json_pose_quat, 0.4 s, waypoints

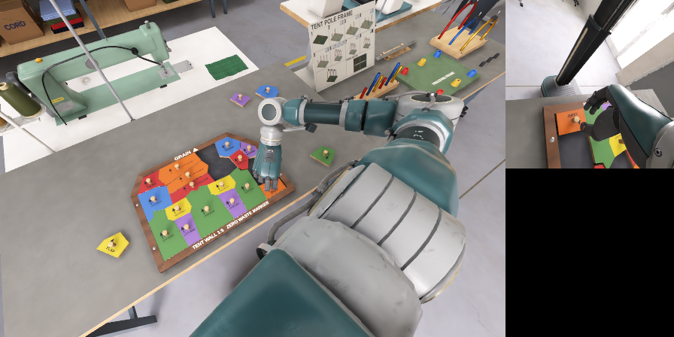R 292 -321 73, 0 -1 -100, -61 79 -1, 23, tips 15 28 125, 24 66 125, 6 65 125, -10 41 63, -22 40 56. Base. Head -44 59. Camera 100 -53 696, 37 -35 -86, -70 -72 0
{"arm": {"position": [0.292, -0.321, 0.073], "rotation": [0.000, -0.320, 0.947, -0.003], "gripper": 0.023, "thumb": [0.015, 0.028, 0.125], "index": [0.024, 0.066, 0.125], "middle": [0.006, 0.065, 0.125], "ring": [-0.010, 0.041, 0.063], "little": [-0.022, 0.040, 0.056]}, "base": [0.000, 0.000, 0.000], "head": [-0.773, 1.034]}

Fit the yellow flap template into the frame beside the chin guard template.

{"arm": {"position": [0.348, -0.199, 0.084], "rotation": [-0.002, -0.103, 0.995, 0.000], "gripper": 0.022, "thumb": [0.015, 0.027, 0.125], "index": [0.023, 0.065, 0.125], "middle": [0.006, 0.066, 0.125], "ring": [-0.010, 0.041, 0.065], "little": [-0.021, 0.040, 0.059]}}
